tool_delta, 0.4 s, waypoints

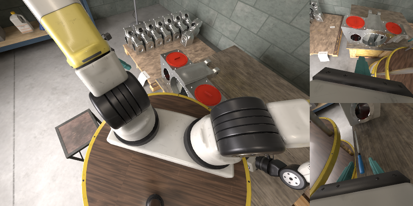R 417 744 139, -42 76 50, 85 12 52, 55. L -150 506 540, 62 75 20, 31 0 -95, 0. Camera 1386, 0 86 52, 100 0 0

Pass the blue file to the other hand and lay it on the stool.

R498493529500499499483 L500500500
